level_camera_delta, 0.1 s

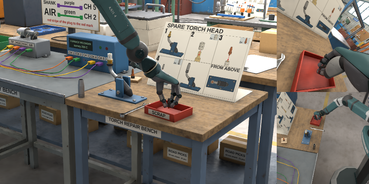R 112 542 1571, 5 100 -3, 95 -4 30, 6, tips 15 37 124, 23 56 125, 6 59 126. Base. Camera 582, 0 30 95, 100 -1 0

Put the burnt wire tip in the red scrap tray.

R500510500501501500494t499507498i500499500m500494498 B500500500
